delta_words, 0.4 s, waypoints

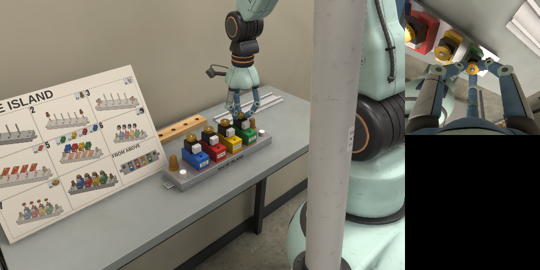R 97 472 852, 0 100 0, 75 0 66, 19, tips 0 -18 147, 16 9 146, -15 10 146. Base. Camera 586, -2 54 84, 100 3 0

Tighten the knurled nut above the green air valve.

R near 1 cw 54 close 15t500510495i488493493m509490494 B500500500
